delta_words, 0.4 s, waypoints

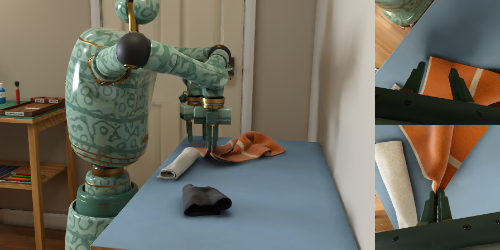R 79 347 1335, 0 100 0, 99 0 -11, 4. L 39 373 1555, 5 100 2, 94 -5 35, 45. Base. Camera 1217, 0 21 98, 100 -1 0

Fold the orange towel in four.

R right 0 tipaway 0 close 4 L left 6 down 34 near 7 tipright 1 B500500500
